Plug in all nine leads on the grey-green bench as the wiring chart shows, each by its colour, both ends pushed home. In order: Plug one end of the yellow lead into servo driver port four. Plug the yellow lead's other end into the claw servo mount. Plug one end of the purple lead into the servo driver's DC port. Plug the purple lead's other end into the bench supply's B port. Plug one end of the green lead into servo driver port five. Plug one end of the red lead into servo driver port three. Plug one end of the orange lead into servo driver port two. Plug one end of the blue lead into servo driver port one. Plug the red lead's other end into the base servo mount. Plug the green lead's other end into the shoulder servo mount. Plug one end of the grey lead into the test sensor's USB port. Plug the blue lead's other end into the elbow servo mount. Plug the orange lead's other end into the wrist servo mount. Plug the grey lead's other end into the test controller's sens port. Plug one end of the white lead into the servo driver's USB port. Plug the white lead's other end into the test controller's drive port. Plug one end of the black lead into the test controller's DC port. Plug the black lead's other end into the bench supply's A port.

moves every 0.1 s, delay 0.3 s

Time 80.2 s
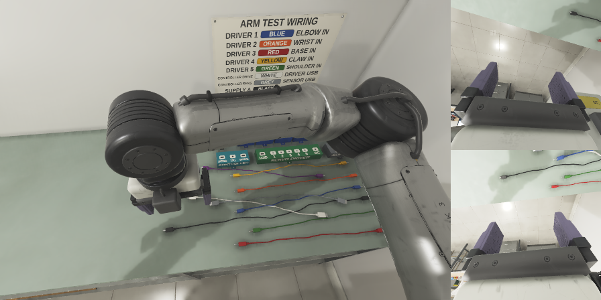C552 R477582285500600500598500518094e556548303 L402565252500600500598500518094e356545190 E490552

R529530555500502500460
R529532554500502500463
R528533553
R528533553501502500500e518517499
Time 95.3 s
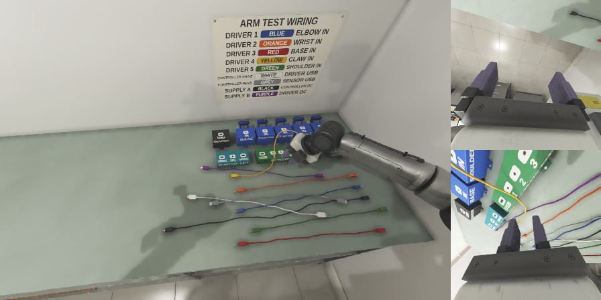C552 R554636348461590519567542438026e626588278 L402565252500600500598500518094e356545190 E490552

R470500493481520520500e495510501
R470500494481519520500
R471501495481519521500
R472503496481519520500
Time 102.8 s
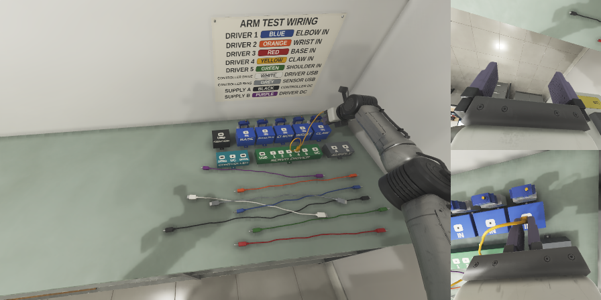C552 R612636399494586551599500511011e604588295 L402565252500600500598500518094e356545190 E490552

R500508500
hold
R499504499
hold
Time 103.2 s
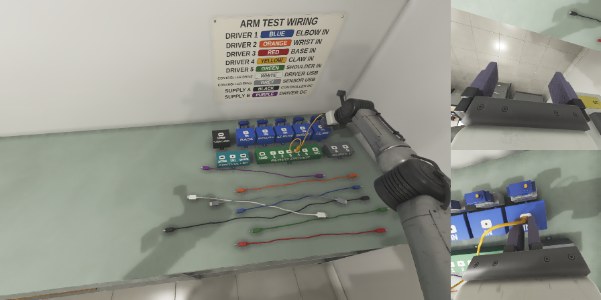C552 R612640399494586551599500511011e603589295 L402565252500600500598500518094e356545190 E490552

hold
R500506498
R500508498
R500509498
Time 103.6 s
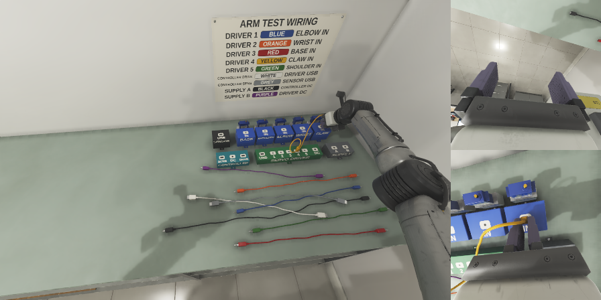C552 R612641399494586551599500511011e602590295 L402565252500600500598500518094e356545190 E490552

R499509498
R499511497
R499512497
hold
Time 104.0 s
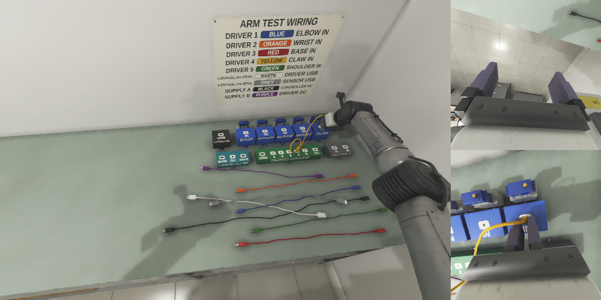C552 R612642399494585552599500511011e602590295 L402565252500600500598500518094e356545190 E490552

R500508497
hold
hold
R500504497
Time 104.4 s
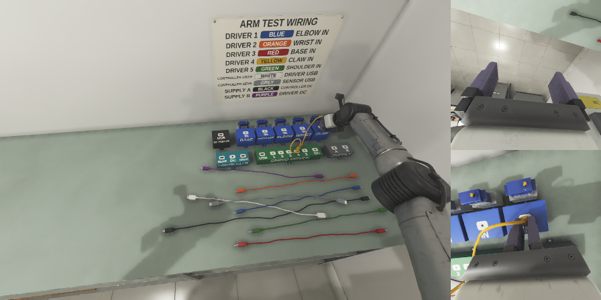C552 R612643399494585552599500511011e602591294 L402566253500600500598500518094e356545190 E490552

R500501497498500500511
hold
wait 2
R500500498
hold
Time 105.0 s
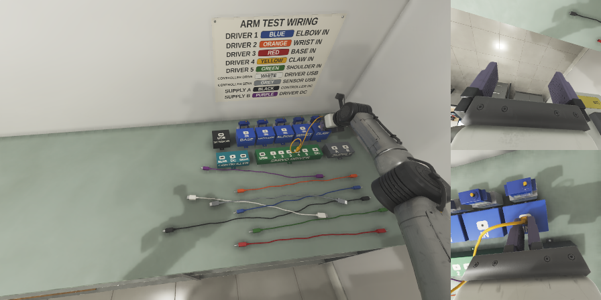C552 R612643399494585552599500511011e602591295 L402565253500600500598500518094e356545190 E490552

R499498500
R500494496
R499487491
R493478484
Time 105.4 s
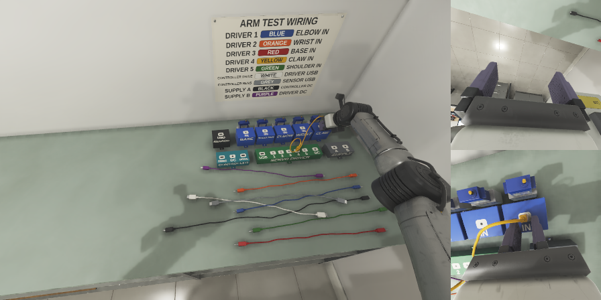C552 R612643398494586551599500511022e602591295 L402565252500600500598500518094e356545190 E490552

R482473477500501501504e542487476
R465478473496507504500
R448486471491513508500
R438493474487519512500
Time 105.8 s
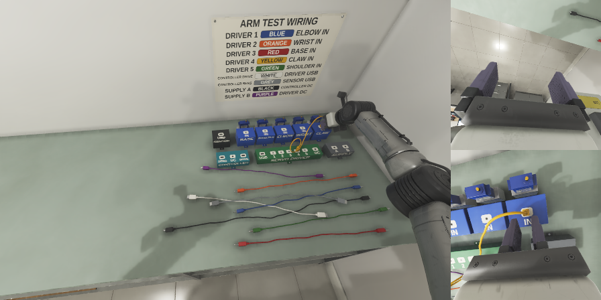C552 R610638395494586551599500511022e611590290 L402565252500600500598500518094e356545190 E490552

R438497476484524514500
R439500478482526516500
R439502478482526516500
R438503479482526516500e478503514
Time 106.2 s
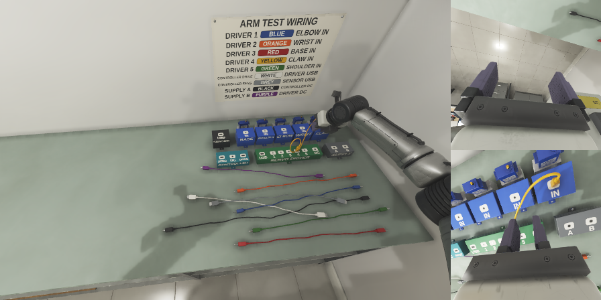C552 R592631383494590543599510494026e619586285 L402565252500600500598500518094e356545190 E490552

R438503479482526516500
R438503480482526516500
R438505480482526515500
R438505481482526515500
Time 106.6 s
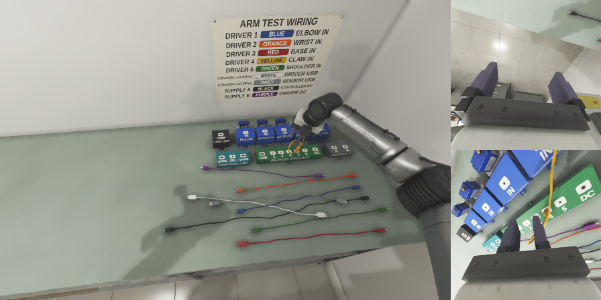C552 R568632374486596523586524455026e611588290 L402565252500600500598500518094e356545190 E490552

R438505482483526516500e478513507
R439505482483526516500e479513506
R439505482483526515500
R438507482483525515500
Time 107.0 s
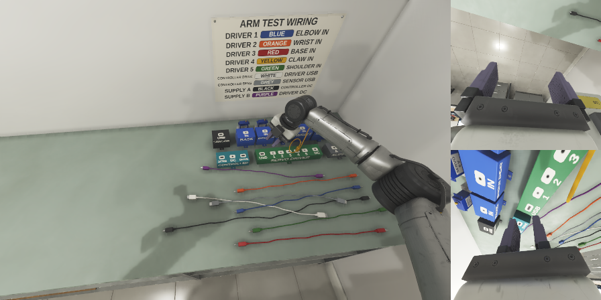C552 R542634366470595507557524421026e601593295 L402565252500600500598500518094e356545190 E490552

R437508483484523514500
R441510485489517510500
R447512487494510506500
R458515490498504503500e476508503
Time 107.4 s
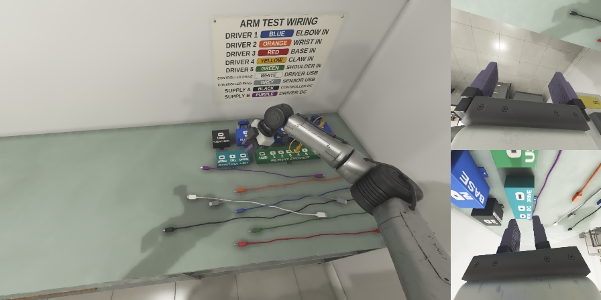C552 R514636358449586499516508402026e589601297 L402565252500600500598500518094e356545190 E490552

R468516493499502501500e479506502
R480513497
R489511498
R496507499
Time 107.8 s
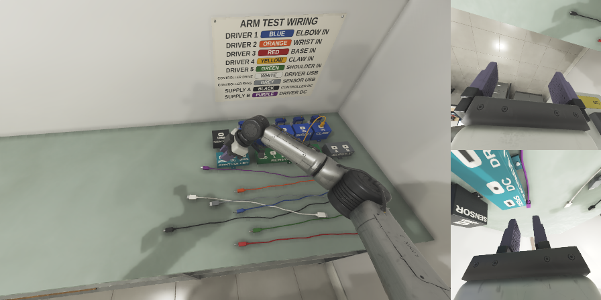C552 R495641353443582498503500400026e581605297 L402565252500600500598500518094e356545190 E490552

R499503500
hold
hold
R500500500
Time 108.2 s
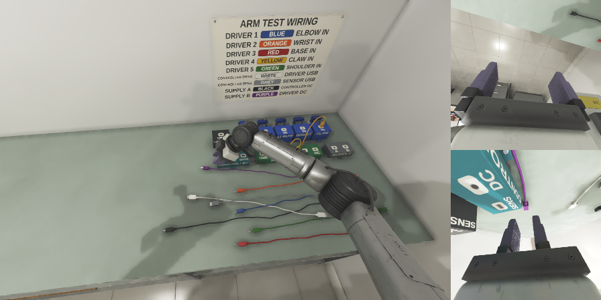C552 R489645352443582499502500400026e576607298 L402565252500600500598500518094e356545190 E490552

hold
R499501500
R495503500
R489507499
R481514499
R476521499500501500500
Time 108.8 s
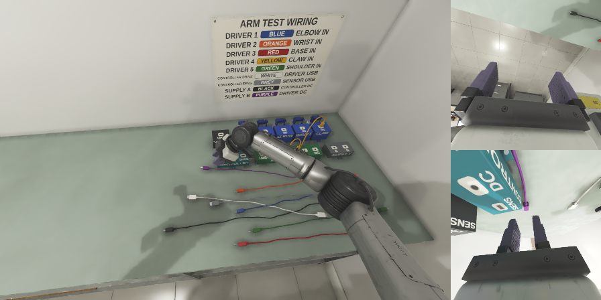C552 R489646352443582499502500400026e576607298 L402566252500600500598500518094e356545190 E490552

R480524499
R487524499
R495518500
R498512500
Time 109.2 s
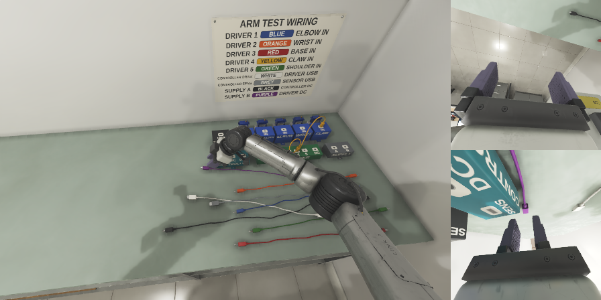C552 R481652352443582499501500400026e567611297 L402565252500600500598500518094e356545190 E490552

R500505501
R500502500
R500501500
hold
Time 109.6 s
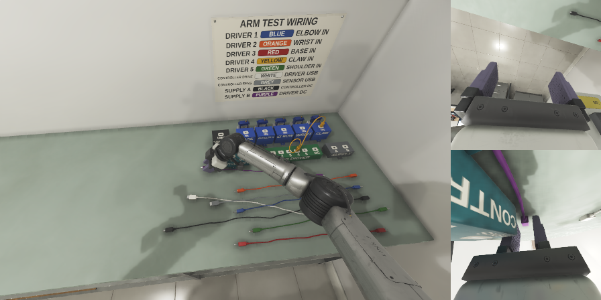C552 R479659351443582499501500400026e565613296 L402565252500600500598500518094e356545190 E490552

R500500500500500500474
hold
hold
hold
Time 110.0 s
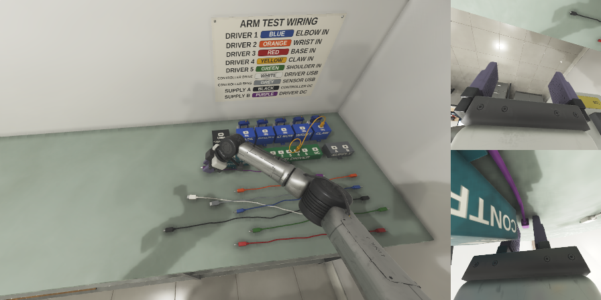C552 R479659351443582499501500400026e564613296 L402565252500600500598500518094e356545190 E490552

hold
hold
hold
hold
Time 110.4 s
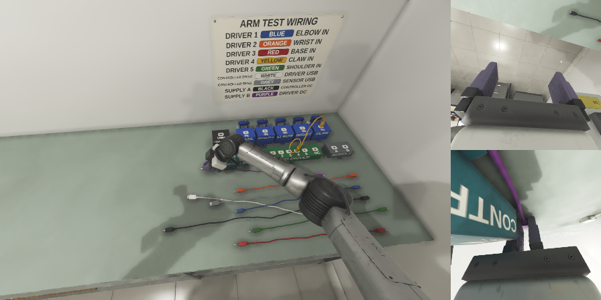C552 R479659351443582499501500400012e564613296 L402565252500600500598500518094e356545190 E490552

R500492500
R501482500
R507468498e516485506
R516460494501499499500
R534461486505495496500
R550470480509490491500
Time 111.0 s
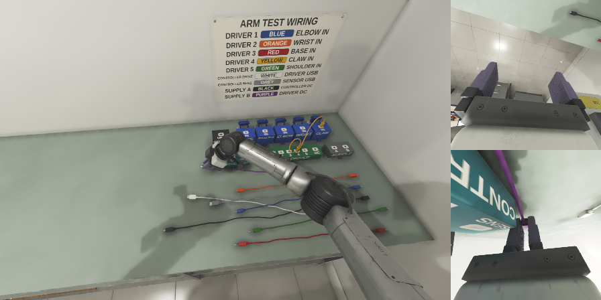C552 R479654351443582500501500400012e565612297 L402565252500600500598500518094e356545190 E490552

R560481477514485486500
R561489478518481483500
R561495481520479481500e552479488
R562497483521478481500e550478485
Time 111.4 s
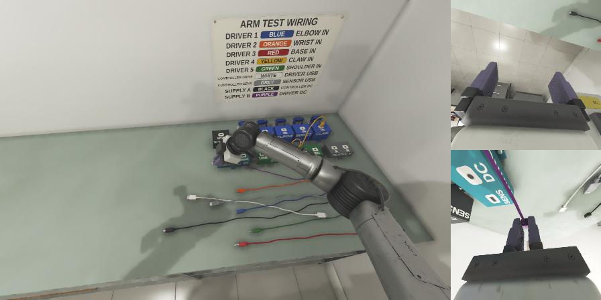C552 R494640345450586503510510401012e582605297 L402566252500600500598500518094e356545190 E490552

R564498486521478480500
R565499489521479480500
R564500493520479480500
R564500497520479481500
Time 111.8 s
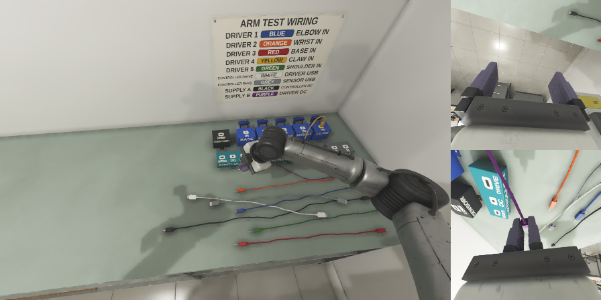C552 R519637338470594518543530415012e603597292 L402565252500600500598500518094e356545190 E490552

R564500502521479481500e542483467
R564500505521479481500
R563498510521480481500
R562498514521480481500
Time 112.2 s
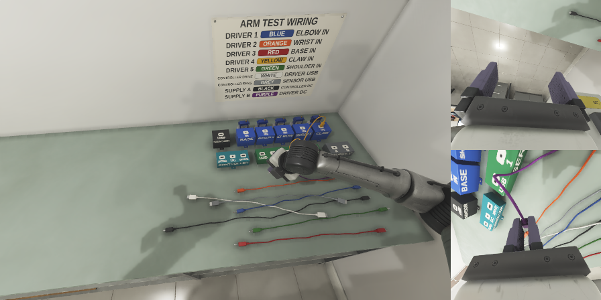C552 R546637336487591540574536443012e622591282 L402565252500600500598500518094e356545190 E490552

R559496521521480481500
R556493527521480481500
R552489536520480483500
R547488543518482485500
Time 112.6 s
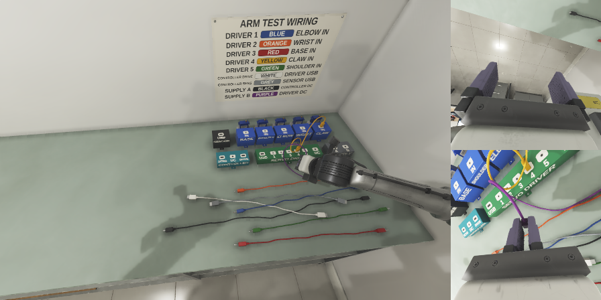C552 R571636341494578563594525478012e638585266 L402565252500600500598500518094e356545190 E490552

R538492547512488489500e499496503
R528499546507494494500e491499516
R516509538
R508518527
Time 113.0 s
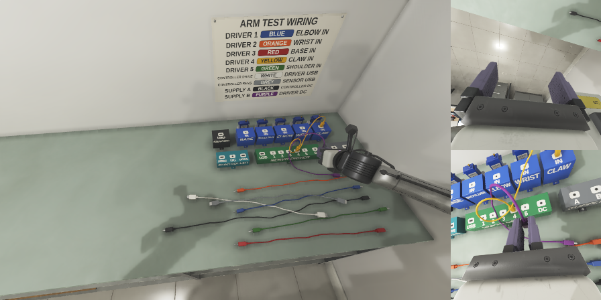C552 R592633356491560579600504508012e644582257 L402565252500600500598500518094e356545190 E490552

R502519515
R499515508
R498508504
hold
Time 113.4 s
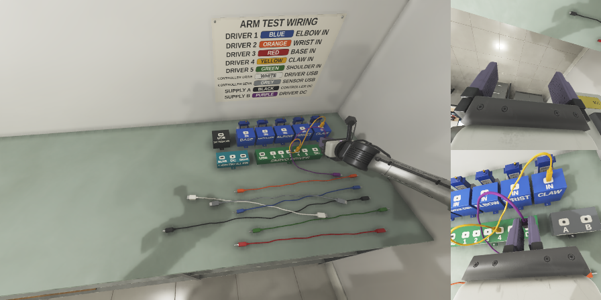C552 R599637370491557581599500512012e640583263 L402566252500600500598500518094e356545190 E490552

hold
hold
hold
hold
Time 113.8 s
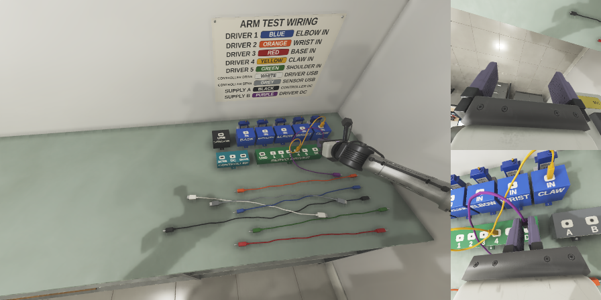C552 R598640371491557581599500511012e638585265 L402566252500600500598500518094e356545190 E490552

hold
hold
hold
hold
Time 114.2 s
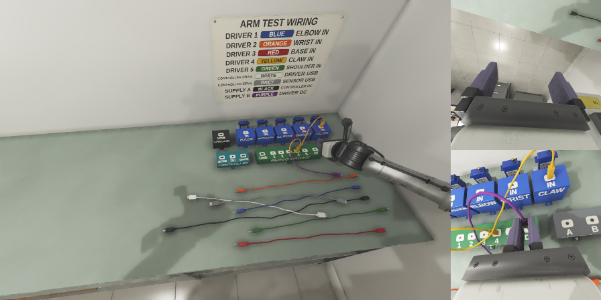C552 R598640371491557581599500511012e638585265 L402566252500600500598500518094e356545190 E490552

hold
hold
hold
hold
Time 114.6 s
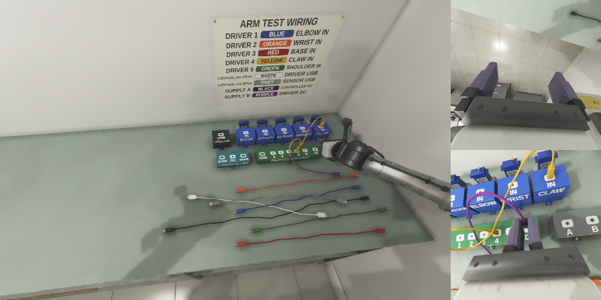C552 R598640371491557581599500511012e638585265 L402566252500600500598500518094e356545190 E490552

hold
hold
hold
R500505500
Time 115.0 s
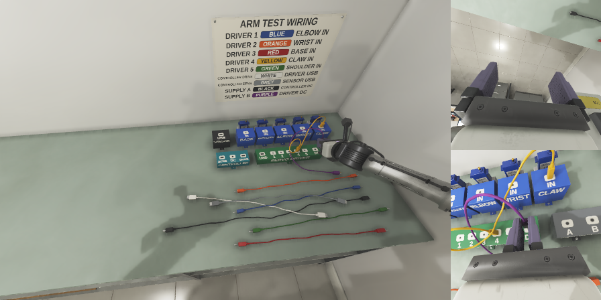C552 R598640371491557581599500511012e638585265 L402566252500600500598500518094e356545190 E490552

R500510500
R500512499
R500511499
R500510500
R500508500
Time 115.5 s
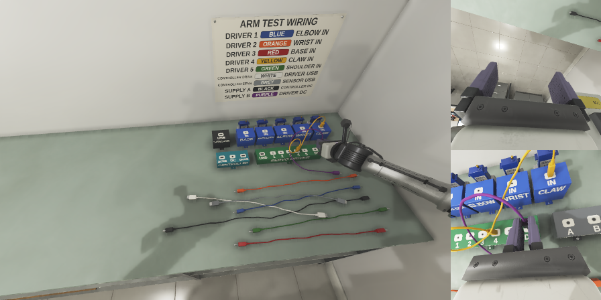C552 R598642371491557581599500511012e638586266 L402566252500600500598500518094e356545190 E490552

R500508500
R500508500
hold
hold
